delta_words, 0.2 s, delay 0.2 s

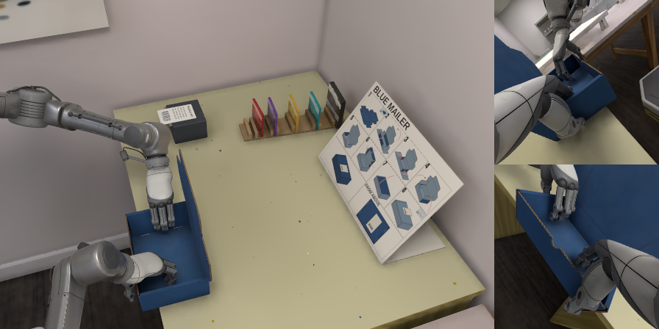R -238 1053 629, -4 100 -5, 77 6 64, 79, tips 11 4 134, 25 98 135, 6 99 135, -11 99 131. L -232 1050 831, 4 99 -16, -21 17 96, 20, tips 16 -36 132, 25 -73 135, 6 -72 135, -11 -70 131. Base. Camera 1074, 0 71 71, 100 -1 0

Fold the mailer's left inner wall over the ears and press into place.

R left 1 down 11 near 1 tipnear 1 tipleft 2 open 7t500500500i500500500m502513502r500500500 L down 4 away 2 tipaway 0 close 20t499483495i499517495m500508497r500506499 B500500500
